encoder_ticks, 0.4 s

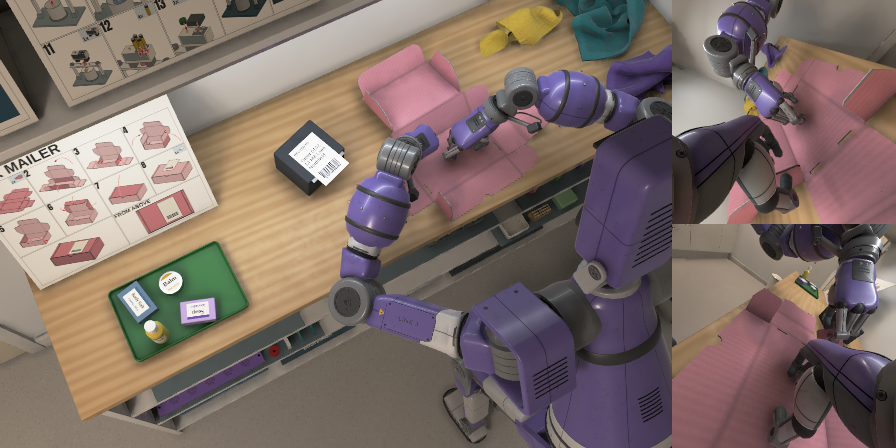R joints 103 35 -71 93 95 -68 -36, 523 -35 -1, 1 -1 -100, 6 100 -1, 30, tips 16 16 107, 16 77 107, 6 43 74, -10 40 66. L joints 88 40 -43 106 72 -75 -41, 564 97 58, 40 5 -91, -11 99 0, 16, tips 17 -25 106, 17 -69 107, 7 -44 74, -10 -41 66. Torso joints 330. Base. Camera 42 575 1367, 32 -18 -93, -47 -89 1
3223,2451,1244,3105,3123,1279,1641,30,16,16,107,16,77,107,6,43,74,-10,40,66,3053,2499,1558,3259,2867,1197,1586,16,17,-25,106,17,-69,107,7,-44,74,-10,-41,66,330,0,0,2048

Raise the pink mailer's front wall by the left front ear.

3214,2448,1236,3095,3118,1281,1633,31,15,16,107,15,79,110,6,43,74,-10,40,66,3072,2525,1587,3356,2964,1098,1717,17,17,-25,106,18,-69,107,7,-44,74,-10,-41,66,329,0,0,2048
